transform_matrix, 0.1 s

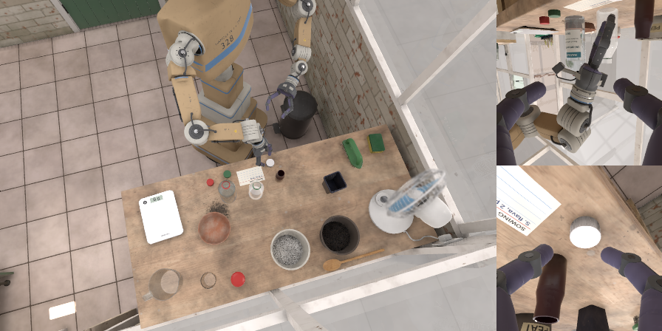R 467 -340 949, 35 0 -94, 0 100 0, 45, tips 0 -33 146, 0 29 146. L 402 -143 1038, 2 -97 -23, 100 2 0, 65, tips 0 41 146, 0 -40 147. Camera 608 -794 2291, -14 27 -95, 87 50 1
right matrix: -0.938 -0.002 0.345 0.467 -0.001 1.000 0.002 -0.340 -0.345 0.002 -0.938 0.949; gripper: 0.045; thumb: 0.000 -0.033 0.146; index: 0.000 0.029 0.146
left matrix: -0.009 1.000 0.016 0.402 0.235 0.018 -0.972 -0.143 -0.972 -0.005 -0.235 1.038; gripper: 0.065; thumb: 0.000 0.041 0.146; index: 0.000 -0.040 0.147

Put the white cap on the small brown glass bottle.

right matrix: -0.938 -0.001 0.346 0.467 0.000 1.000 0.002 -0.340 -0.346 0.002 -0.938 0.949; gripper: 0.054; thumb: 0.000 -0.036 0.146; index: 0.000 0.035 0.147
left matrix: -0.015 0.968 0.249 0.406 0.071 0.250 -0.966 -0.173 -0.997 0.003 -0.072 1.001; gripper: 0.066; thumb: 0.000 0.042 0.146; index: 0.000 -0.041 0.147
